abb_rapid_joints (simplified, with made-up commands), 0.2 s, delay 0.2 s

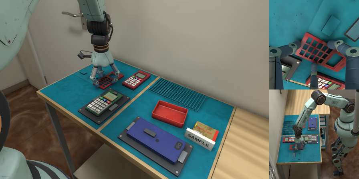R joints -26 48 93 -4 34 30, 480 244 21, 1 0 -100, 100 0 1, 69, tips 0 -42 147, 37 22 147, -37 21 146. Torso joints 310. Base. Camera 21 -230 471, 66 44 -61, 58 -82 4
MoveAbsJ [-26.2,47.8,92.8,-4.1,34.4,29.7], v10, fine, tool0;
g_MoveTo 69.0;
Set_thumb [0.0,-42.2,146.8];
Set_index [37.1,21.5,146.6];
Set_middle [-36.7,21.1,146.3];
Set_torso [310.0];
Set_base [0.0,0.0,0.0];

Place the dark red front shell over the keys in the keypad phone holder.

MoveAbsJ [-26.2,47.5,92.9,-4.1,34.7,29.7], v10, fine, tool0;
g_MoveTo 48.4;
Set_thumb [0.0,-33.8,145.4];
Set_index [28.0,16.1,145.0];
Set_middle [-27.8,15.9,144.8];
Set_base [0.0,0.1,0.0];
